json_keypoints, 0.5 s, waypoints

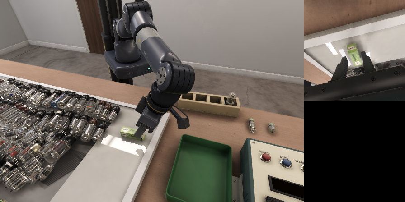R 659 -182 67, -31 -31 -90, 71 -71 0, 36. Camera 998 -306 468, -70 34 -63, 46 89 -3
{"arm": {"points": [696.2, -144.7, 174.8, 639.4, -162.1, 66.8, 679.3, -201.8, 66.9]}}

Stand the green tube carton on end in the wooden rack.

{"arm": {"points": [694.2, -146.4, 148.8, 631.9, -169.1, 45.0, 671.5, -209.0, 45.1]}}
